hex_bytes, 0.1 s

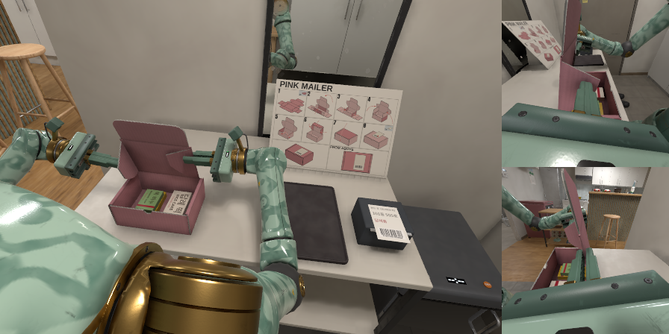R -143 424 556, -99 8 15, 12 -27 95, 5. L -327 437 538, 98 17 -8, -13 27 -96, 0. Base. Camera 597, 3 63 78, 100 -5 0

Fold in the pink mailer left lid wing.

7FE77D8007EB7FF69BFFF7BA87E7FE84280295CFFF800800800
